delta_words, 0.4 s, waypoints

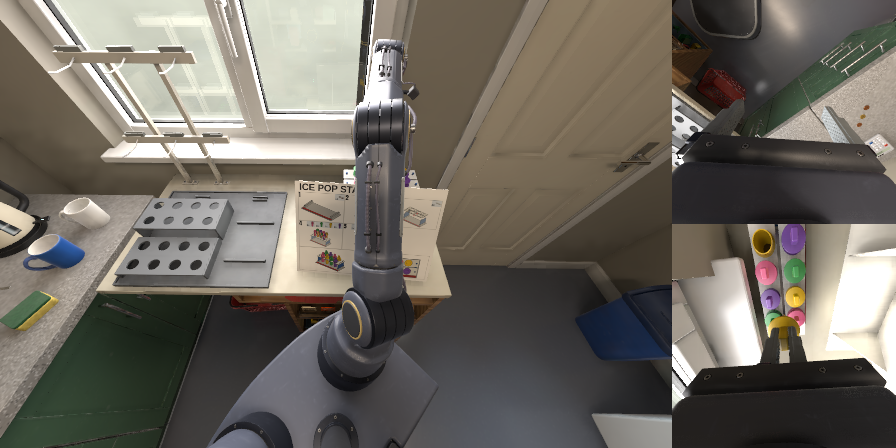R 130 416 673, 0 100 0, -1 0 -100, 11. L -590 368 -138, 0 100 0, -71 0 -70, 110. Base. Head -45 53. Camera 689, 0 80 61, 100 0 0

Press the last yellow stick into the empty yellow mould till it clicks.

R right 2 down 1 away 1 tipaway 0 close 11 L right 2 up 1 away 1 tipaway 0 B422425502 E505499
